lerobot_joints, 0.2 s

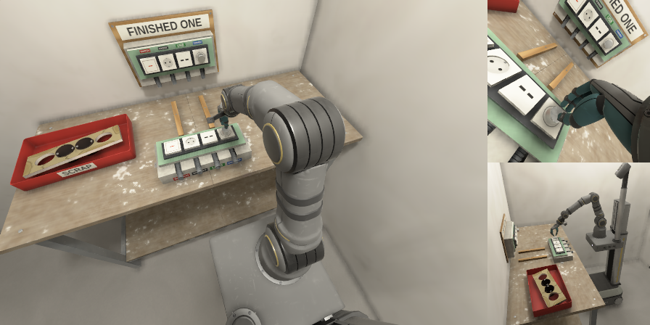R joints 0 12 1 110 -2 21 3, 535 18 127, 0 0 -100, 100 0 0, 10, tips 12 28 104, 20 51 105, 5 51 105. Torso joints 531. Base. Camera 7 134 642, 54 -19 -82, -34 -94 0
{"j1.pos": 0.2, "j2.pos": 12.2, "j3.pos": 1.1, "j4.pos": 109.8, "j5.pos": -2.5, "j6.pos": 21.0, "j7.pos": 2.9, "grip.pos": 12, "thumb_x.pos": 12.2, "thumb_y.pos": 28.1, "thumb_z.pos": 104.4, "index_x.pos": 19.8, "index_y.pos": 50.5, "index_z.pos": 105.3, "middle_x.pos": 5.1, "middle_y.pos": 50.7, "middle_z.pos": 104.9, "t1.pos": 531.3, "forward.pos": 0.0, "left.pos": 0.0, "turn_left.pos": 0.0}

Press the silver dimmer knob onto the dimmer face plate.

{"j1.pos": 1.1, "j2.pos": 10.6, "j3.pos": 1.5, "j4.pos": 108.8, "j5.pos": -1.5, "j6.pos": 23.7, "j7.pos": 1.6, "grip.pos": 17, "thumb_x.pos": 12.2, "thumb_y.pos": 25.1, "thumb_z.pos": 104.4, "index_x.pos": 19.8, "index_y.pos": 53.5, "index_z.pos": 105.3, "middle_x.pos": 5.1, "middle_y.pos": 53.7, "middle_z.pos": 104.9, "t1.pos": 531.4, "forward.pos": 0.0, "left.pos": 0.0, "turn_left.pos": 0.0}
